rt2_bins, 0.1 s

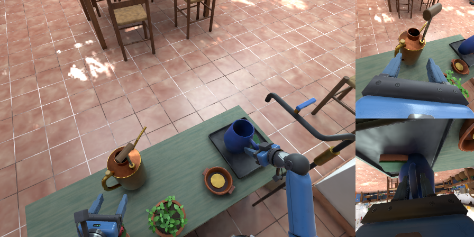R 483 -341 109, 70 2 -71, -4 100 -1, 31. L 514 233 258, 73 -43 -53, -50 -87 1, 66. Camera 293 110 902, 51 -25 -82, -47 -88 -2

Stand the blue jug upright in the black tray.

0 128 128 128 128 128 128 130 128 128 128 128 128 128 76
